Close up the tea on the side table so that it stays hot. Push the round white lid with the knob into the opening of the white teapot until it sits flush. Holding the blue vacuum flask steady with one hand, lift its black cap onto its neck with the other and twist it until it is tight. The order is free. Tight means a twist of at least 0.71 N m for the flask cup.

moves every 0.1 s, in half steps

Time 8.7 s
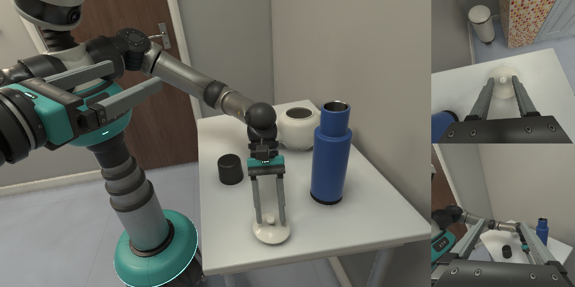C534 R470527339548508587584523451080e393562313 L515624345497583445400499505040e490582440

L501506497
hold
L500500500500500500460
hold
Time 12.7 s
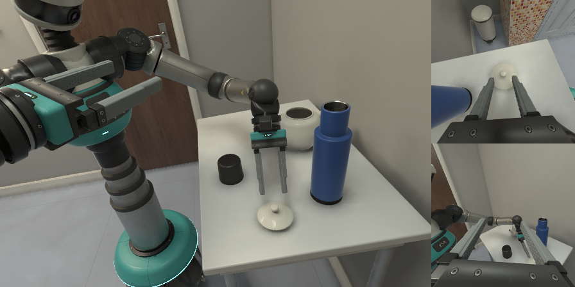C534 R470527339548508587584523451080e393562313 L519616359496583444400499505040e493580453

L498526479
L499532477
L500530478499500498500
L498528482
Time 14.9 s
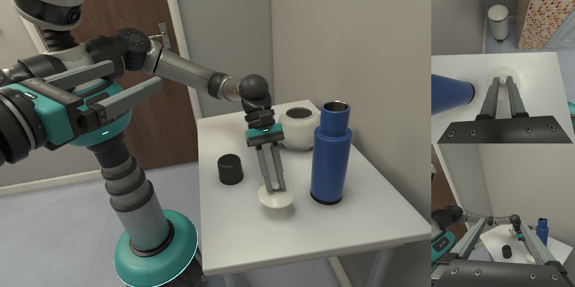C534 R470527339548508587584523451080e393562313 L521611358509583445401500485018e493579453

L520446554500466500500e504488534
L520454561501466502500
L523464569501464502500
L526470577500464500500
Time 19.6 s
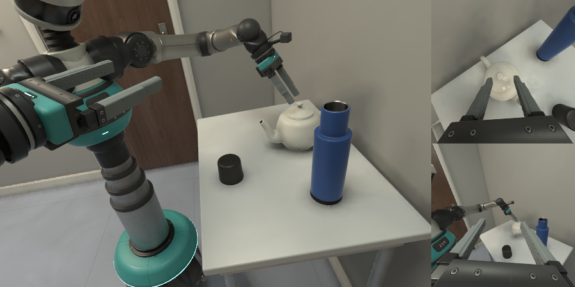C534 R470527339548508587584523451080e393562313 L547589429548584474455498411052e483555500

L452482479496474512532e514472493
L451500475497468517500e523486480
L453508474497466517500
L451510468497466517500
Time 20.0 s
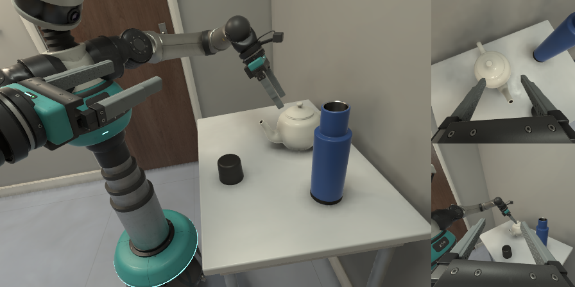C534 R470527339548508587584523451080e393562313 L537589424543589483478492403080e487553496

L449512467497468517500
L449510464498468516500e527538443
L450512466498466516500e527518448
L450512466497466517500e525506454
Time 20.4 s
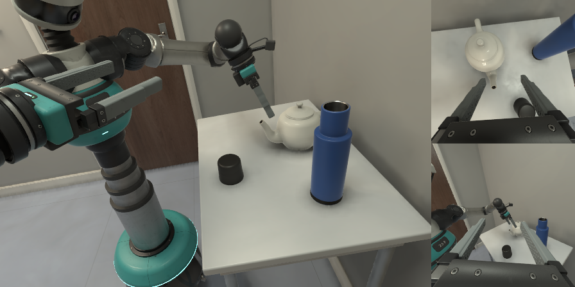C534 R470527339548508587584523451080e393562313 L526591416536593492503490401080e492562484

L448512466497466517500e523504455
L448510466496466515500e521500457
L448512466496466515500e519496460
L449512467495466518500e517494462
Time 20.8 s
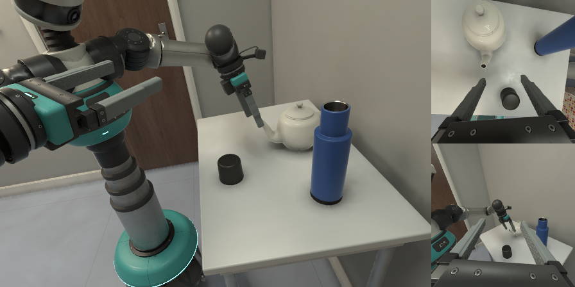C534 R470527339548508587584523451080e393562313 L515594409527596497529489405080e497562475

L453514469497466517500e515498461
L454516468497466517500e512498465
L456518472497466517500e509500470
L458520473497466517500e508500476
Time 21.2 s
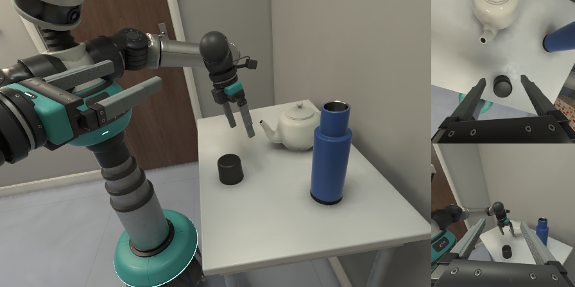C534 R470527339548508587584523451080e393562313 L505597403515599501553492416080e499561467

L456528472497466517500e507498478
L456534472497468517500e505496479
L463536477496470515500e502500489
L473534482496474512500e499506496
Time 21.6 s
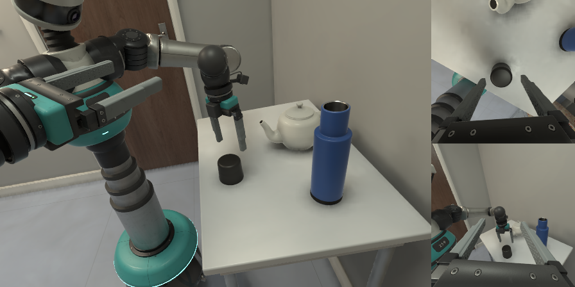C534 R470527339548508587584523451080e393562313 L497604398504600501572498431080e501561463

L480528489497480509500
L488520493499488506500
L495510496499494503500
hold
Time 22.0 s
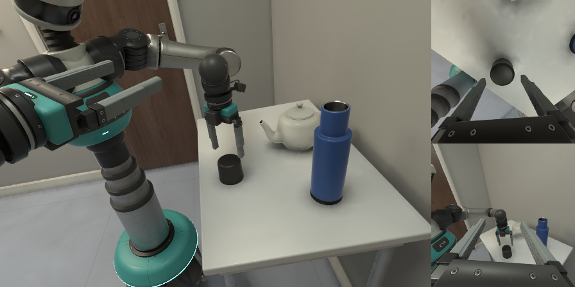C534 R470527339548508587584523451080e393562313 L494608396500600500578500437080e500563462

hold
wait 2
L498516501
L496532501501502502500
L496542501
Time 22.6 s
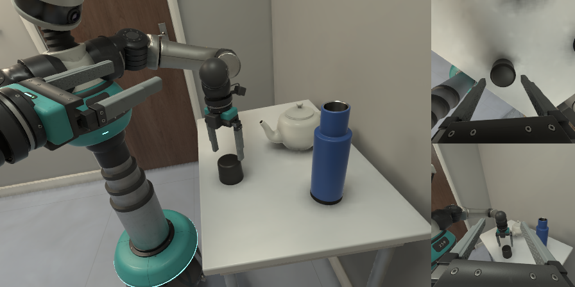C534 R470527339548508587584523451080e393562313 L494611397500600501577501437080e500564462

L497544499
L500544500
L501542502
L500534500
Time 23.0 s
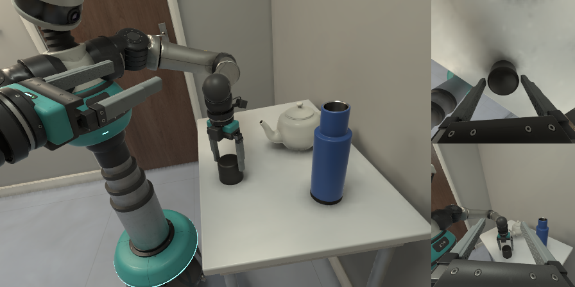C534 R470527339548508587584523451080e393562313 L494620397499600501577501436080e498568463

L500526500
hold
L500504500
hold
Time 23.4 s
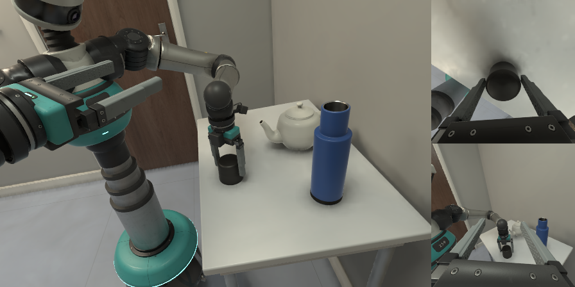C534 R470527339548508587584523451080e393562313 L494624397499600501577501436080e497569463

L500500500500500500460
L501500502500500500460
L501500502500500500460
L500500500500500500490
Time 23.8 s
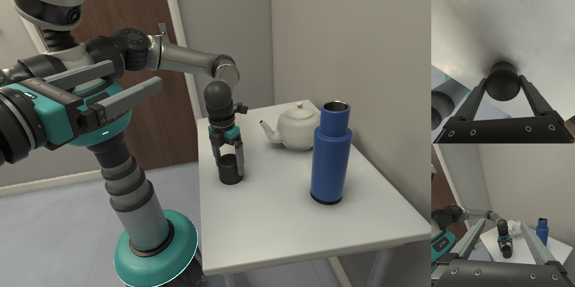C534 R470527339548508587584523451080e393562313 L494624397499600501577501436072e497569464

L500500500500500500490
L500500500500500500490
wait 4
R517518508497506499500 L502478499500496500500
R536540517497514499500 L503452498500490500500
R552560527494520499500 L503426498500484500500
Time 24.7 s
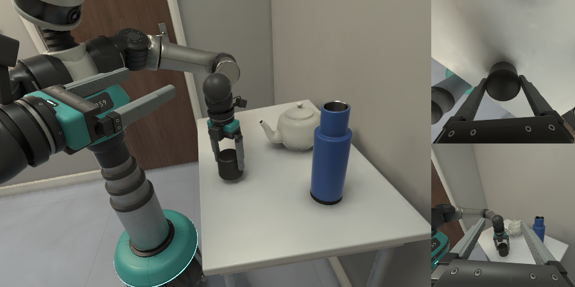C534 R476533342554509584581522445080e392565314 L494617396500600501580501440072e498567463

R562572530492524498500 L503410498500482500500
R567578532492526498500 L506402498500482500500e521444488
R570580532493528497500 L505400497500480500500e524422489
R570578532493528497500 L505400497500480500500e520416491
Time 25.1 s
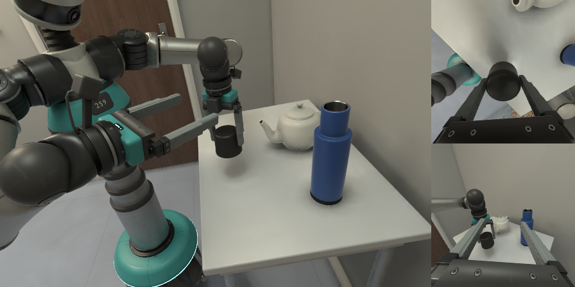C534 R490550349569512571569517430080e391574318 L495596396500600500588500452072e502556461

R570580532493528500500 L505400497501480502500e515418490
R569580530493528500500 L513402494501480502500e510414490
R566578530492526498500e503522515 L518404488500478500500e504410488
R564576529492526498500e515532529 L525412480500478500500e498402487
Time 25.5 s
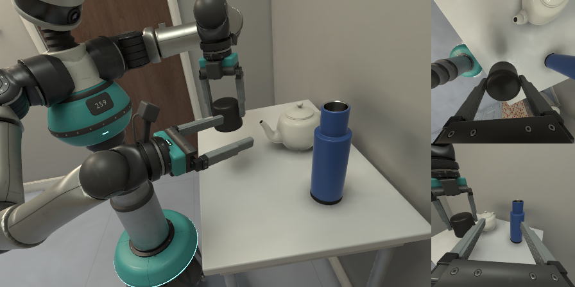C534 R505567355582516555554512417080e392581323 L498575394500600501594500467072e504537458

R561570526493526500500 L531420474500478500500e492406484
R564574527494526499500 L542428466499478498500e488418472
R566576525492528498500 L554436456499476498500e485426460
R570576525492528498500 L564450449499476498500e481432447
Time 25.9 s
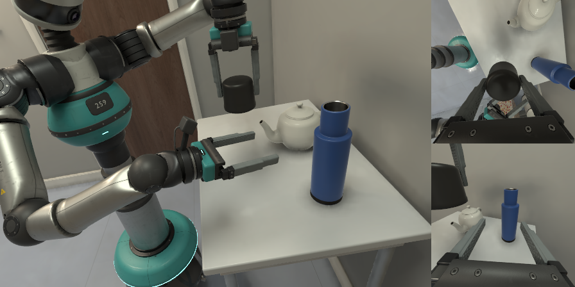C534 R519582362591517538537506407080e398589332 L508561386499600501599501484072e502519452

R575574524492530498500 L571460444499478498500e479440437
R574568520493528500500 L569474446499480498500e482462430
R569556513494524502500 L561484451499484498500e486486430
R556542508496518501500 L547494463499488498500e491500444
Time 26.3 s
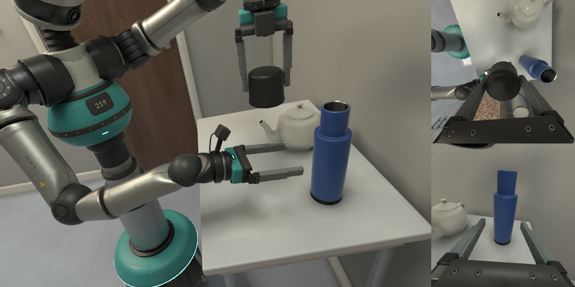C534 R534595366596517520520501402080e408596348 L522555375499600500600501498072e498510438

R539528505497512499500 L531498474499492498500
R522516500498506501500 L517500486
hold
R502500499
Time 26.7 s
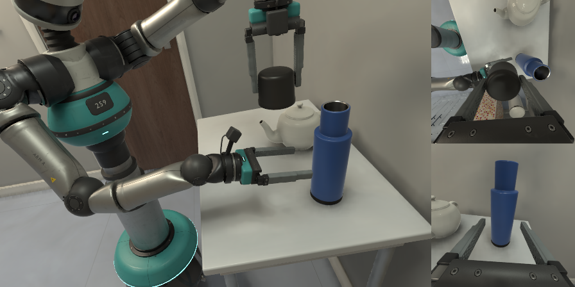C534 R538597366597517517517500401080e412596354 L525555372500600500600500501072e497511432

hold
hold
R519502504
R537502509497500499500
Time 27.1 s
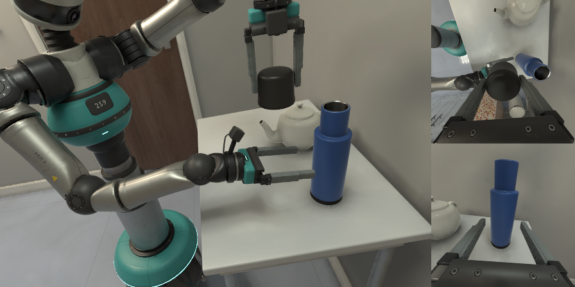C534 R541597367597517517517500401080e414595354 L525555372500600500600500500072e497511432

R544502511
R540506509
R540506509
R540506509
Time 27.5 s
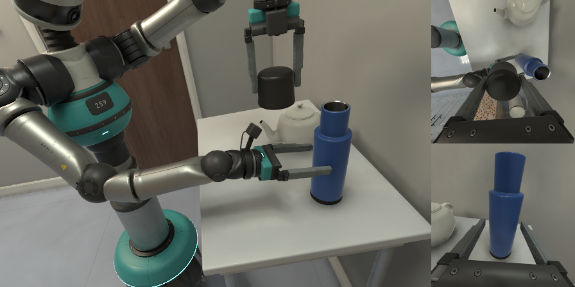C534 R550598369597517516517499401080e423589356 L525555372500600500600500500072e497511432

R538508510
R538508513503498501500
R533508524503496501500
R524508508501500502500e541432496
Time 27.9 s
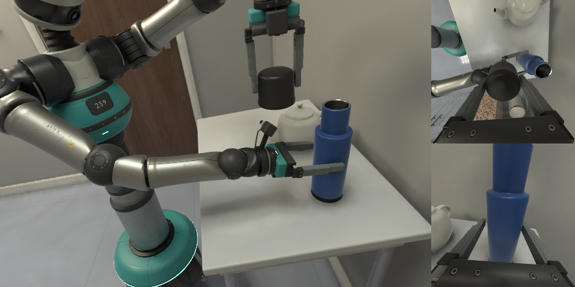C534 R557600372597517518518499402080e432577355 L525555372500600500600500500072e497511432

R515504494500502500500e529450500
R508498487
hold
R500502500498500501460
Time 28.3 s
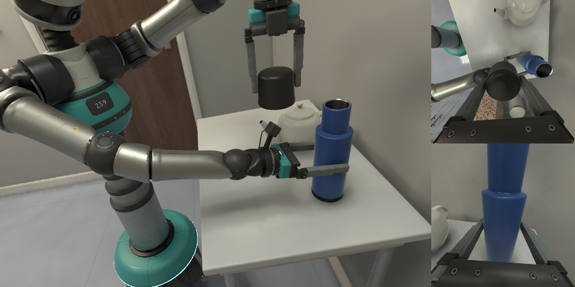C534 R559600370597517517517499401080e436570355 L525555372500600500600500500072e497511432

R500502500498500501460
R498502501500500500460
R499502498500500500460
R500502500500500500490
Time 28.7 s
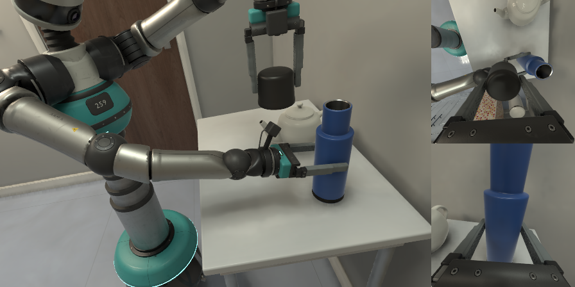C534 R559600370597517516517499401073e436570355 L525555372500600500600500500072e497511432

R500502500500500500490
R500502500500500500490
hold
hold
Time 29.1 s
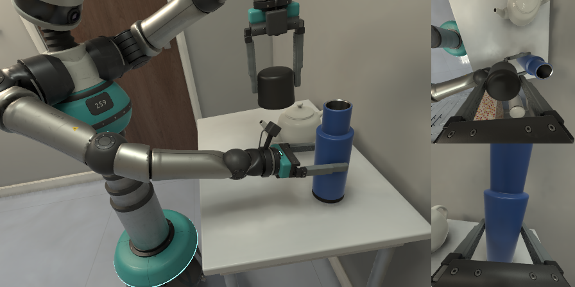C534 R559600370597517516517499401073e436570356 L525555372500600500600500500072e497511432

hold
hold
R495498518501498502500e487528506
R491492518e476552514
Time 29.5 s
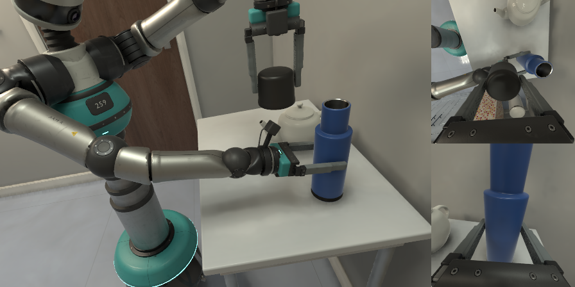C534 R559600372597518517518499402073e435572356 L525555372500600500600500500072e497511432

R489488502500500500500e474556518
R488484496501500497500e477542513
R489480498e482532512 L499498498
R477480513e471544522
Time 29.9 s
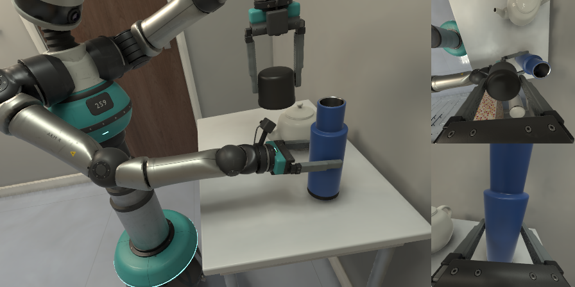C534 R556598373597518517518499402073e430582359 L525555372500600500600500500072e497511432

R456486525e455566533
R447490529501502497500e449566535
R450492529501502497500e453550527
R462498526e464534515
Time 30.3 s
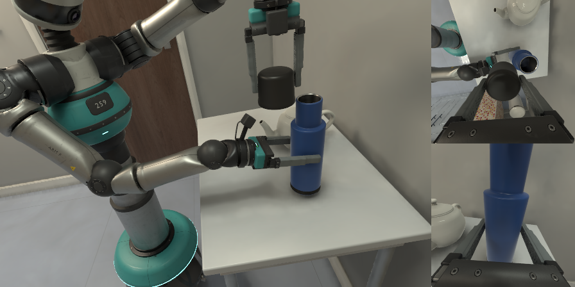C534 R547597378597518516517499401073e421594366 L525555372500600500600500500072e497511432

R473504521501500497500e476522504
R484510516
R491512508
R495510506
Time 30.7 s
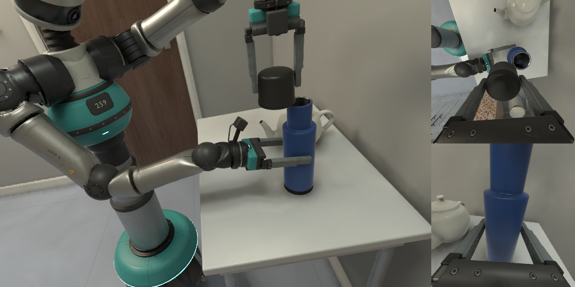C534 R543600381597517516517499401073e417598367 L525555372500600500600500500072e497511432

R497506502
hold
hold
R498506501 L518502509
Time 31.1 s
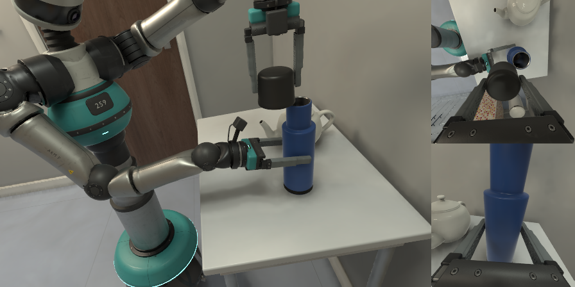C534 R542600381597517516517499401073e416598367 L525555372500600500600500500072e497511432

L535502520
L547504526501498502500
L551504526
L545506523502500499500
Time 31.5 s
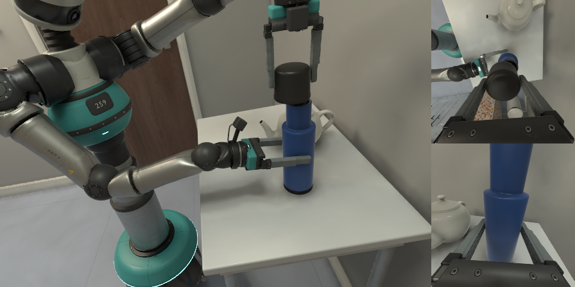C534 R542600381597517516517499401073e416598367 L534556377499600500600501501072e497512431

L534508518
L520514511
L507520503
L501520502
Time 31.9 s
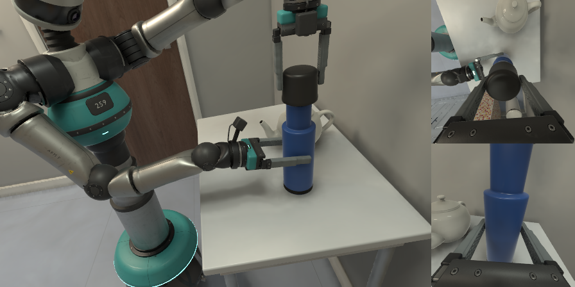C534 R542600381597517516517499401073e416598367 L539559379500600501600500501072e498514431

L500518500
L500516500
L500514500
L500508500
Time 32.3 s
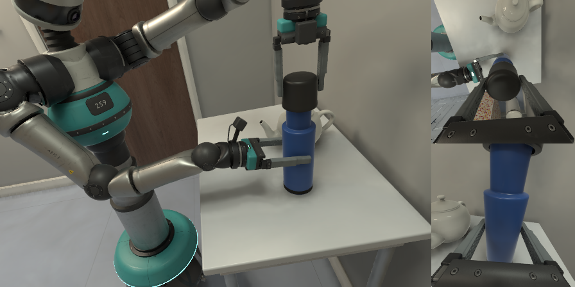C534 R542600381597517516517499401073e416598367 L539563379500600501600500501072e499516432

hold
hold
L500516500
L502532499
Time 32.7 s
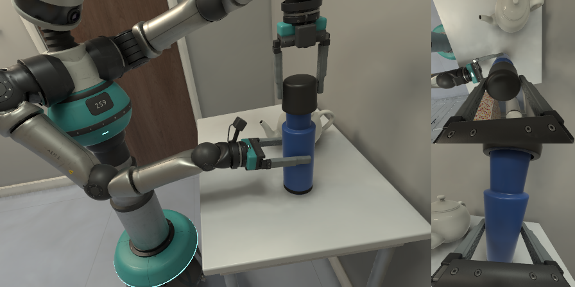C534 R542600381597516516517499401073e416598367 L539565379500600501600500501072e499516433

L502540499
L500536500
L500528500
L500522500
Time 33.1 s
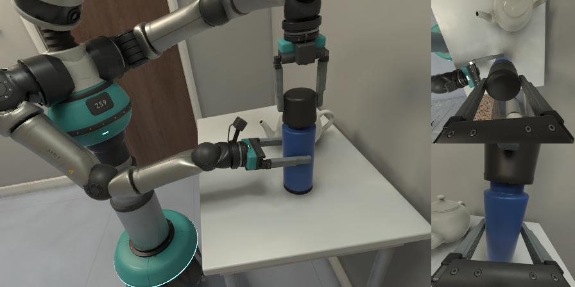C534 R543600381597517516517499401073e416598367 L539572380500600501600500501072e501520434

L500518500
L500514500
L502512499
hold
